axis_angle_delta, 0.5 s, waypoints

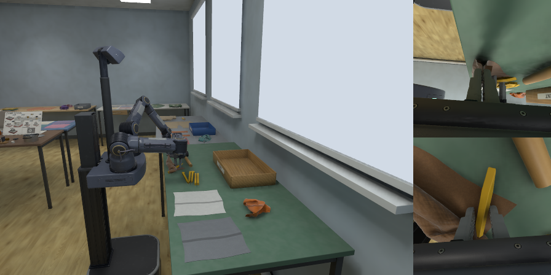R 402 138 16, 0 0 -100, 92 -39 0, 23. L 335 330 53, 2 -75 -66, 100 2 0, 2. Base. Camera 313 -1622 688, 17 95 -25, 99 -17 0

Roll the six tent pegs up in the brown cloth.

right position: 0.5 1.2 0.0; rotation: 0.89 -0.43 0.13 0.1
left position: 0.0 0.0 0.0; gripper: 0.0
base: 0.0 0.0 0.0
